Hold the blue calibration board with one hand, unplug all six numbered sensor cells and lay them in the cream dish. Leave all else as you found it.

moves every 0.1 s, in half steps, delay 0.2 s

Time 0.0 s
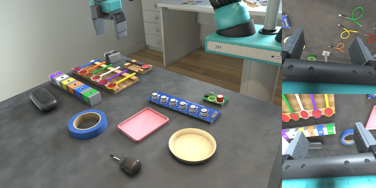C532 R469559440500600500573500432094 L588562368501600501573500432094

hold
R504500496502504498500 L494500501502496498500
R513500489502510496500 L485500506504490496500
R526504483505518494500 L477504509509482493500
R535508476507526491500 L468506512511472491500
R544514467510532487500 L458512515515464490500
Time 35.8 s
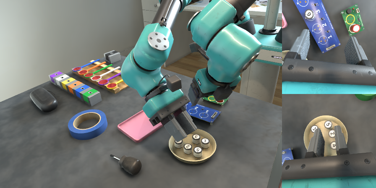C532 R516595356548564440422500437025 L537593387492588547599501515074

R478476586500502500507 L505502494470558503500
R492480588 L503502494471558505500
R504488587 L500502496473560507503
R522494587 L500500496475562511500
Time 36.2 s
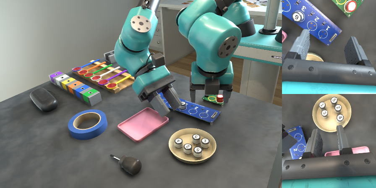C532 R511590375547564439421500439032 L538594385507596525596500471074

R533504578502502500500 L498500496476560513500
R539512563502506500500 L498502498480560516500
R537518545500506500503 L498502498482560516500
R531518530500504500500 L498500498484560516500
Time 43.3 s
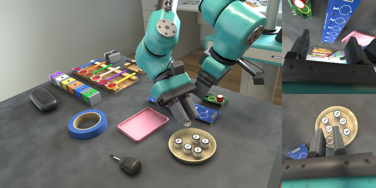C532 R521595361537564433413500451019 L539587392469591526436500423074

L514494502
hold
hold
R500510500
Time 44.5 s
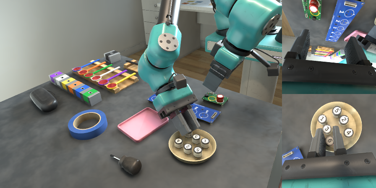C532 R521602361537564433413500451019 L544585392469591526436500424074

hold
hold
R500498500
R500486500
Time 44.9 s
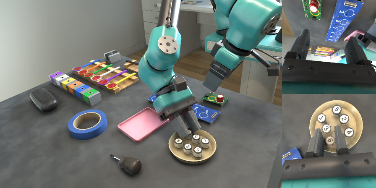C532 R521602360537564433413500451025 L544585392469591526436500424074

R500472500
R500456504
R499446512500500500507
R499444522
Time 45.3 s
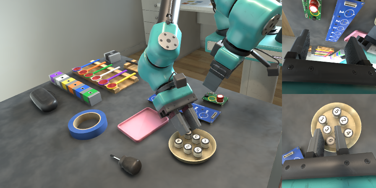C532 R521598360537564433413500451025 L544585392469591526436500424074

R498448532500500500515
R497454540
R499460544500500500510
R499468540
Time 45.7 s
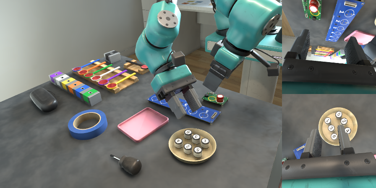C532 R521586366537564433413499451040 L544585392469591526436500424074

R498476534
R498490520
hold
hold
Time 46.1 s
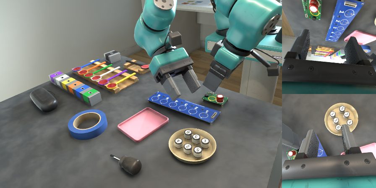C532 R521580374537564433413499452050 L544585392469591526436500424074

hold
hold
hold
hold
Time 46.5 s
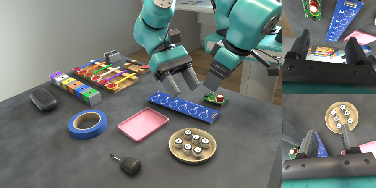C532 R521580375537564433413499451050 L544585392469591526436500424074

hold
hold
hold
hold
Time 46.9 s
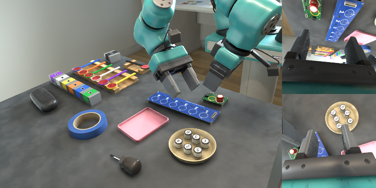C532 R521580374537564433413499451050 L544585392469591526436500424074

hold
hold
hold
hold
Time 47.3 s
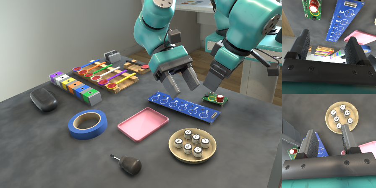C532 R521580374537564433413499451050 L544585392469591526436500424074

done
